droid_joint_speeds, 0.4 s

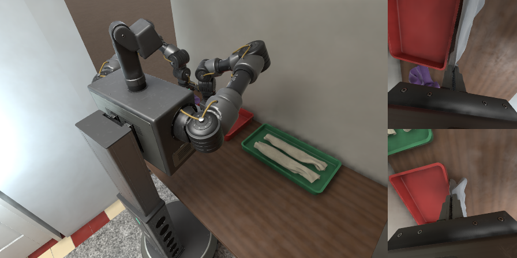R joints 103 -1 -110 111 -70 -1 119, 435 -18 1020, 12 -2 -99, -98 14 -12, 4. L joints 107 23 -119 122 -63 -5 -93, 462 170 1021, 12 -2 -99, -98 14 -12, 4. Torso joints 834. Base. Camera -274 -543 1755, 53 50 -68, 62 -78 -9

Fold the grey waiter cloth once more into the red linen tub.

[-0.08, 0.05, -0.07, -0.37, 0.05, 0.13, -0.39, 0.95, -0.09, -0.08, -0.01, -0.44, 0.02, 0.19, -0.31, 1.00, 0.000, 0.000, 0.000, 0.000]
